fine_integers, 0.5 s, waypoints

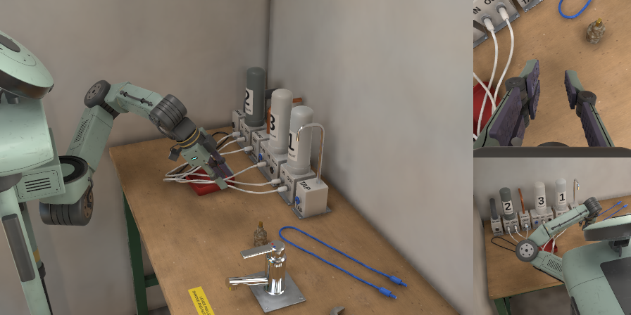R 628 -66 165, 53 -9 -84, -47 -85 -21, 30. Base. Camera 202 -1207 949, 33 80 -51, 93 -38 1
62752,-6555,16489,-28365,8231,-8583,3001,0,0,0

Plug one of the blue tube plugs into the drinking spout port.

62766,-6541,16490,-28371,8232,-8577,3001,2055,-3608,1
